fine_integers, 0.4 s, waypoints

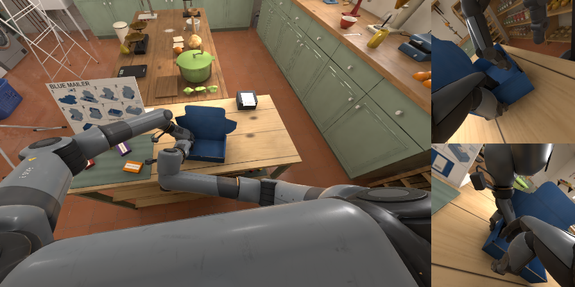R 443 98 878, 4 -3 -100, 97 -24 5, 52, tips 17 12 124, 27 81 125, 6 82 125, -16 81 121. L 543 99 803, 0 2 -100, 19 98 2, 3, tips 16 -44 122, 25 -63 124, 6 -65 123, -14 -66 120. Head -8 59. Camera 117 -9 1492, 51 -7 -86, -14 -99 0
44308,9768,87790,24402,19025,287,5228,1707,1241,12389,2662,8070,12502,560,8168,12478,-1563,8097,12109,54271,9919,80278,3066,31249,256,306,1621,-4416,12177,2495,-6284,12443,560,-6460,12322,-1426,-6568,12046,-1400,10268

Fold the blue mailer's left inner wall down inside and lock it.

44789,10191,86855,24382,19091,339,5215,1716,1252,12391,2639,7998,12462,560,8149,12474,-1589,8161,12147,54270,9907,80286,3065,31245,260,7,2321,-7517,10276,2303,-4085,11474,560,-5594,12022,-1436,-6087,11902,-1400,10267
